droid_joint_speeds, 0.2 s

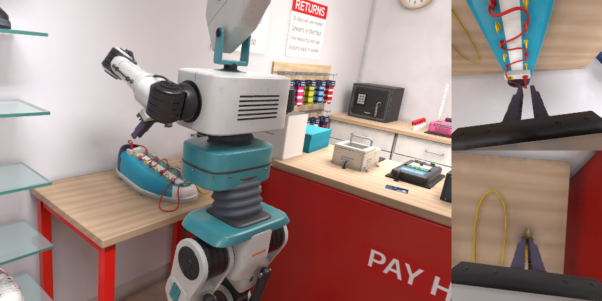R joints 85 38 -118 64 96 -51 26, 594 -330 774, 17 0 -99, 1 -100 0, 7. L joints 105 0 -119 83 64 -69 -73, 614 0 965, 67 14 -73, -22 98 -2, 20. Torso joints 383. Base. Camera -769 788 1357, 70 -67 -26, -67 -74 10

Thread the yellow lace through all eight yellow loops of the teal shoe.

[0.16, 0.19, 0.02, 0.35, -0.10, -0.02, -0.14, 1.00, -0.01, 0.08, 0.20, 0.11, 0.24, -0.19, 0.38, 0.84, 0.000, 0.000, 0.000, 0.00]
